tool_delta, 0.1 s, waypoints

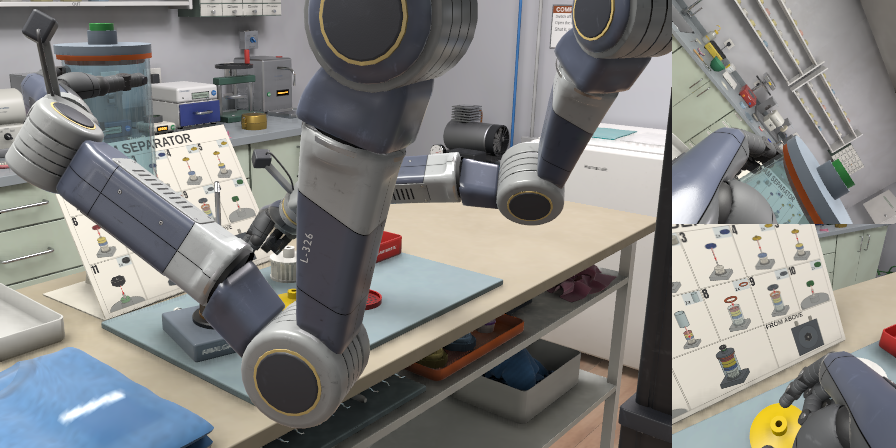R -163 419 1253, -64 77 -4, -7 0 100, 24, tips 15 19 124, 15 74 125, 6 43 71, -10 42 62, -21 38 56. L -282 89 930, 38 -12 92, 92 0 -39, 94, tips 15 7 124, 20 -101 125, 4 -102 126, -13 -102 122, -28 -103 103. Base. Camera 515, 0 28 96, 100 0 0

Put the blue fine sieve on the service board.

R505417440517500480501t500500500i500500500m500501502r500500503l500500502 L500501500500499500486t503462502i501520503m501512500r500504501l500499500 B500500500
